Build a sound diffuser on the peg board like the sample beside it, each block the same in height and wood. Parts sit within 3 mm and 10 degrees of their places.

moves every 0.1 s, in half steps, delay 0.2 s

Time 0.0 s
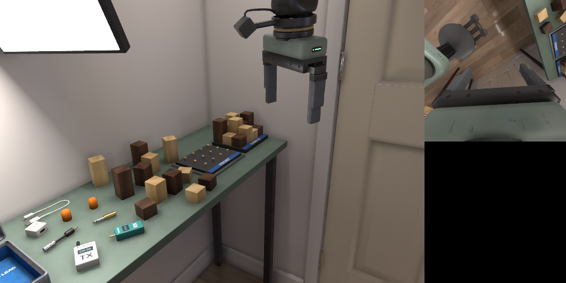C522 R533546388503599509458493590110e581461313

hold
R500504500
R500516500e500516500
R500532500e500534500
R500544500e500542500
R500550500e498542502
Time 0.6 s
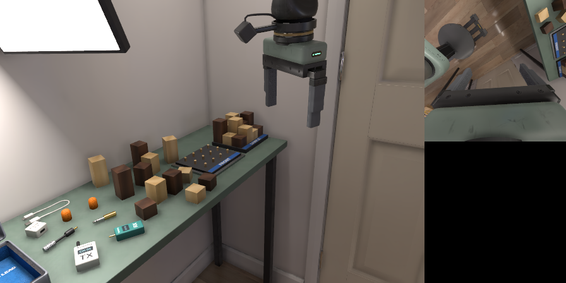C522 R533550388503599509458493590110e581465313

R500548500e498540502
R500540500e500540500
R500538500e500540500
R500538500e500540500
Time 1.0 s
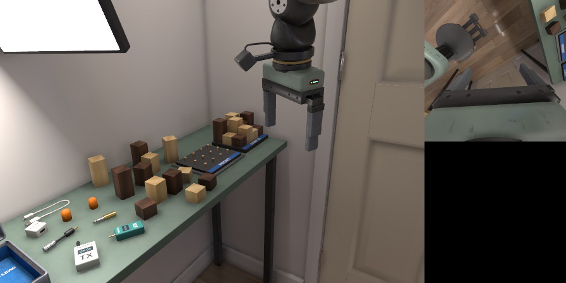C522 R533561388503599509458493590110e581474313

R500540500e500540500
R500538500e500540500
R500530500e502540498
R500514500e503526495
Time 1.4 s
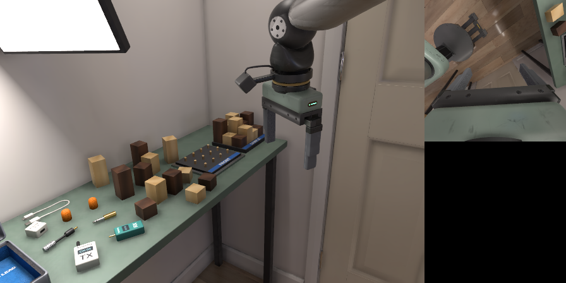C522 R533569388503599509458493590110e581481313

hold
hold
hold
hold
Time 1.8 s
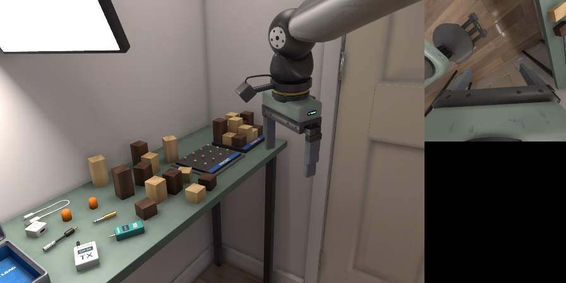C522 R533571388503599509458493590110e581486313

hold
R498498502
R496494511500504502500
R491486525501510504500
R488476539499516506500
R485468553500522508500
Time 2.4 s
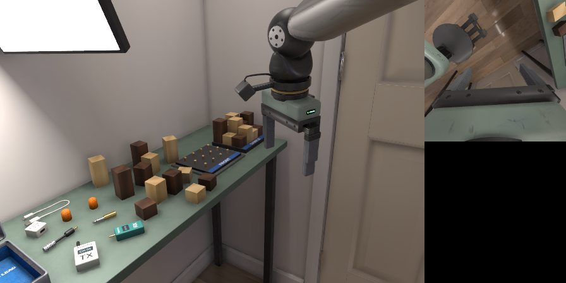C522 R532570390503600510460492591110e580486314

R484462565501528512500
R484456577501532514500
R487450587499534515500
R490446592500536516500
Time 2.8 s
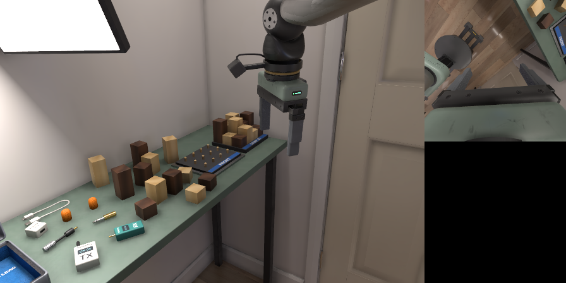C522 R529562403497599510478490597110e576488323

R495446597500538518500e488518564
R501444598500538518500e493522569
R510446598500538518500e495524569
R515448593500536518500
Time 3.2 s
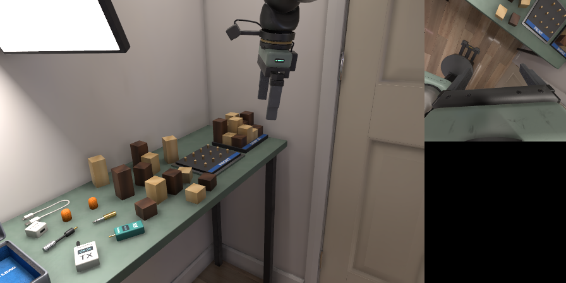C522 R527550424487599511508490599110e572492337

R520452590500534518500
R524456581502530518500
R526460570502528516500
R526464560501526514500
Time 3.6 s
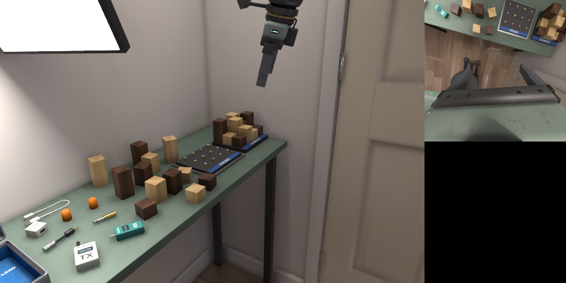C522 R530539444477596515535494593110e571498352

R526472552501522512500
R523476540500516510500
R519482531500512510500
R515488519501510506500
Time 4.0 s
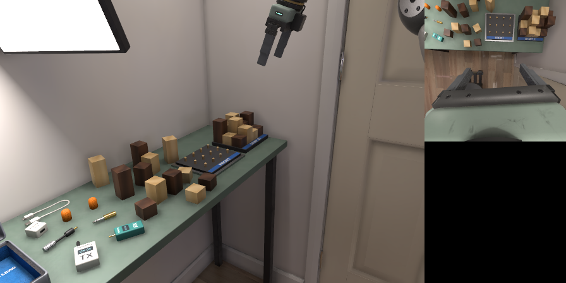C522 R536531457471593520552498585110e573504362

R507494511
R501498504
hold
R500500500500500502500
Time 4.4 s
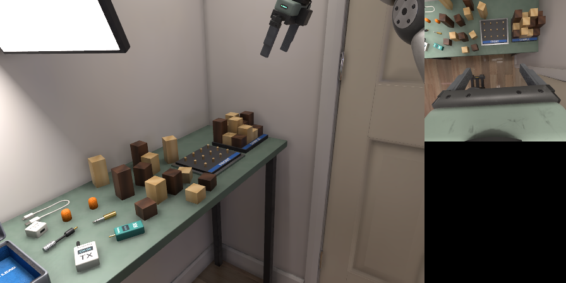C522 R538529461468592522557500582110e573506365

R500500500
B501500500
B508500500
B522500500
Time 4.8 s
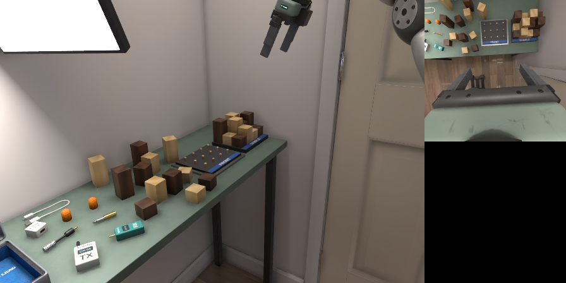C522 R538529461468592522557500582110e574506364

B537501501
B548501501
B554501501
B555501501
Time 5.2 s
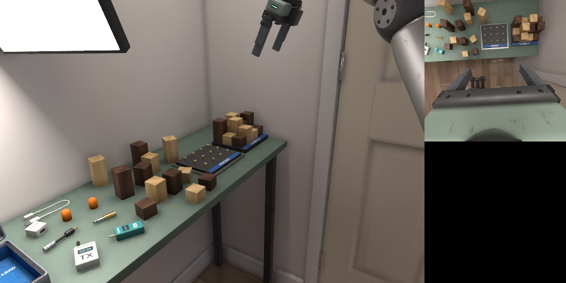C522 R529529468467592522557500582110e562506373

B551500501
B542501501
B530501500
B515500500
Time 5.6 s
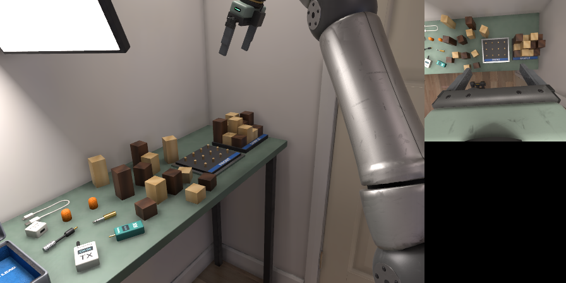C522 R509529482468592522557500582110e543506386

hold
R502498498500500500500
hold
hold
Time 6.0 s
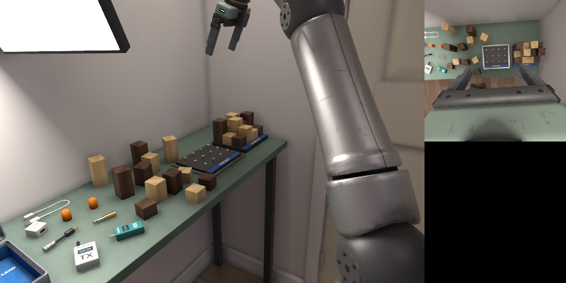C522 R505529485468592522557500582110e540506388

hold
hold
R488520490500502500460
R475544481500506500460
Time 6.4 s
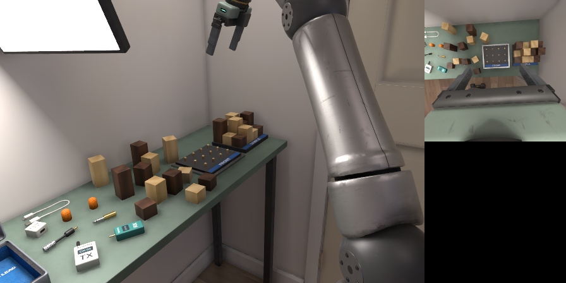C522 R505529485468592522557500582110e540506389

R468556476500518500460
R468564476500528500488
R468568474500532500500
R468572474500534500500
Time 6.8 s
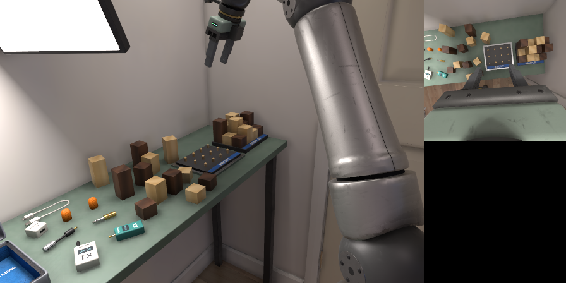C522 R499539481470592525564500576060e539501381

R468572476502534500500
R468572474502534500500
R468572474500534500500
R468572474500534500500
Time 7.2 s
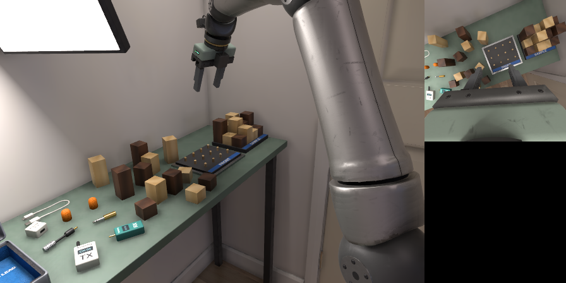C522 R492555475477592533582500557060e535496372

R470574474500536500500
R468574474500536500500
R468574476500534500500
R470572476500534500500
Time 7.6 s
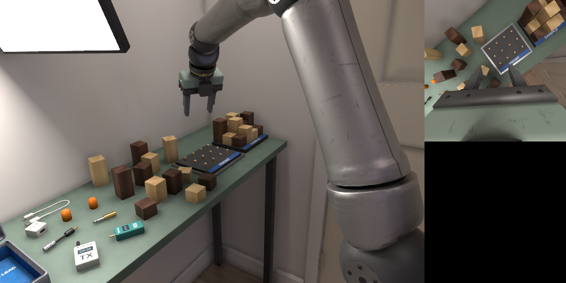C522 R485572470487592538594500533060e530496367

R472574476500534500500
R470574476502534500500
R474572477500534500500
R477568481500530500500
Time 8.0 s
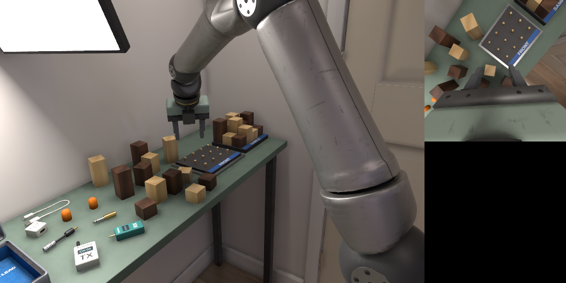C522 R478590463498591541600500504060e517500366

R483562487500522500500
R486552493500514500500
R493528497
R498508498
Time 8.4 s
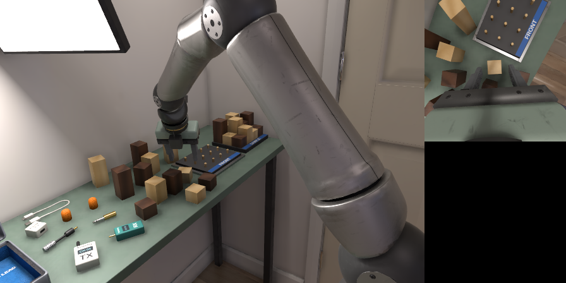C522 R473604460506591540599500486060e507506367

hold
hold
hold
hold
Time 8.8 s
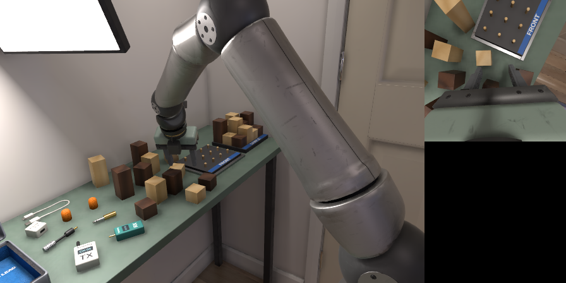C522 R473605460506591540599500486060e506506367

R487496515
R474492528
R466500538502504500500
R462510541504506499500
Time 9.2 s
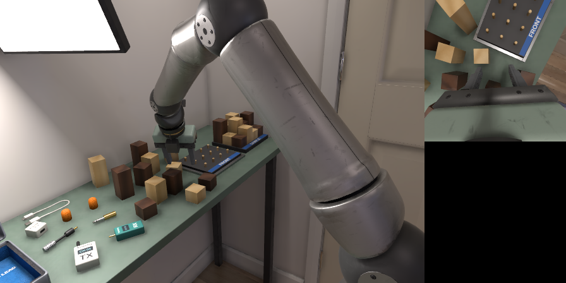C522 R470604463506591540599500486060e505508369

R473532537504508499500
R488548529504510499500
R496544517504506499500
R498530509
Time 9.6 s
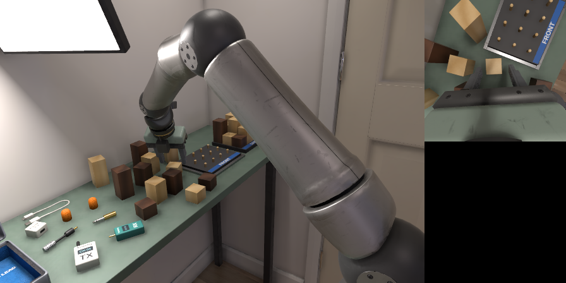C522 R465610471509590542598499480060e497517375

R502514502
hold
hold
hold
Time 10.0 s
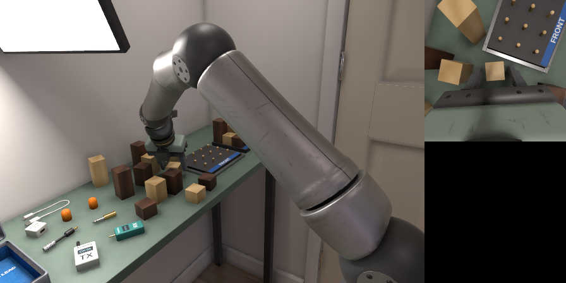C522 R465615472510590543598500479060e495519376

R500500500500500500460
R500500500500500500460
R500500500500500500460
R500500500500500500490
R500496500500500500490
